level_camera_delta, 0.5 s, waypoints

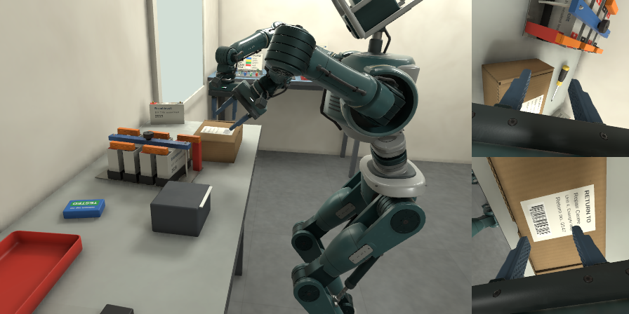R -35 331 1193, -3 100 0, -99 -3 13, 60. L -23 294 1018, -74 67 10, -66 -74 9, 54. Base. Camera 460, 1 38 92, 100 -2 0

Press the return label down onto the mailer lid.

R459445565500500500520 L500500500500500500525 B500500500
